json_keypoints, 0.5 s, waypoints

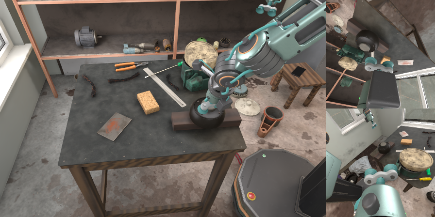R 453 -140 1125, 4 86 -50, 100 -6 -2, 40. L 470 381 1025, 20 -23 -95, 52 85 -9, 40. Camera 356 885 1530, 33 -61 -72, -87 -50 2
{"right": {"points": [448.6, -243.3, 1185.6, 423.5, -138.1, 1125.7, 483.4, -141.4, 1124.7]}, "left": {"points": [445.9, 408.5, 1139.5, 485.6, 406.3, 1022.4, 454.1, 355.6, 1028.0]}}

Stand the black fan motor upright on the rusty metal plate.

{"right": {"points": [448.4, -243.5, 1185.6, 423.1, -138.2, 1125.7, 483.0, -141.5, 1124.8]}, "left": {"points": [486.0, 236.8, 1074.1, 508.5, 255.0, 953.9, 462.9, 216.0, 954.4]}}
